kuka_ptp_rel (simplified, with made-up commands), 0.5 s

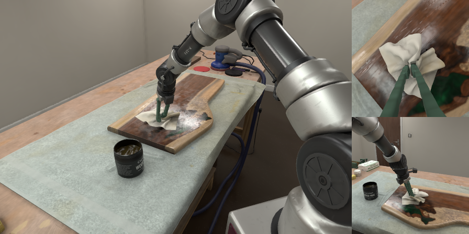R joints 93 58 24 84 133 -25 38, 175 -684 973, 6 -36 -93, -99 -16 0, 3. Torso joints 340. Camera 357 152 1483, -25 -82 -51, -96 28 1

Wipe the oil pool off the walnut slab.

PTP_REL {A1 9.93, A2 3.53, A3 5.38, A4 -5.27, A5 0.47, A6 -3.53, A7 -10.92}
GRIP(0.0)
